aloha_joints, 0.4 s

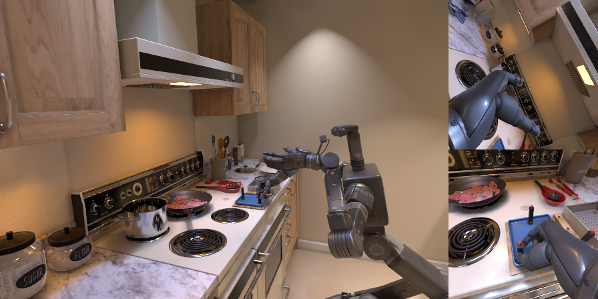R joints 119 3 -94 95 -121 82 -41, 541 139 62, 28 51 -81, 87 -50 -1, 2, tips 15 34 124, 16 58 125, 7 45 63, -10 43 56, -22 42 51. L joints 39 75 38 136 61 -78 138, 395 373 355, 83 -53 17, -55 -83 11, 96, tips 15 12 123, 21 -106 124, 4 -106 125, -13 -107 122, -28 -104 102. Torso joints 172. Base. Camera 117 1536 567, 40 -90 -16, -91 -40 -4
[0.677, 1.307, 0.671, 2.369, 1.070, -1.366, 2.411, 1.00, 0.015, 0.012, 0.123, 0.021, -0.106, 0.124, 0.004, -0.106, 0.125, -0.013, -0.107, 0.122, -0.028, -0.104, 0.102, 2.071, 0.059, -1.634, 1.663, -2.110, 1.427, -0.720, 0.02, 0.015, 0.034, 0.124, 0.016, 0.058, 0.125, 0.007, 0.045, 0.063, -0.010, 0.043, 0.056, -0.022, 0.042, 0.051, 0.172, 0.000, 0.000, 0.000]

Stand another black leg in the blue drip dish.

[0.677, 1.308, 0.671, 2.369, 1.070, -1.366, 2.412, 1.00, 0.015, 0.012, 0.123, 0.021, -0.106, 0.124, 0.004, -0.106, 0.125, -0.013, -0.107, 0.122, -0.028, -0.104, 0.102, 2.067, 0.059, -1.638, 1.665, -2.115, 1.425, -0.715, 0.00, 0.022, 0.071, 0.105, 0.024, 0.021, 0.103, 0.007, 0.045, 0.063, -0.010, 0.044, 0.055, -0.021, 0.042, 0.051, 0.172, 0.000, 0.000, 0.000]
